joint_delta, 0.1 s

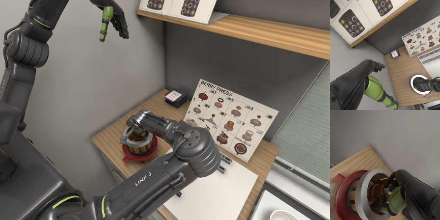R joints 114 27 -121 112 87 -26 0, 443 5 1010, 26 -2 -96, 11 99 0, 15, tips 16 25 106, 17 67 108, 6 44 67, -10 42 60, -21 40 54. L joints 137 3 -86 29 96 -113 33, 499 93 1440, -22 -3 -97, -97 -9 22, 96, tips 15 12 123, 21 -106 124, 4 -106 125, -13 -107 122, -28 -104 102. Torso joints 459. Base. Camera 107 -417 1651, 58 43 -69, 58 -81 -2

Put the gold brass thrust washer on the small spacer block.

R497500498499497501501498t500501500i501496498m500500500r500500499l500500500 L499499500497500500498500 B500500500
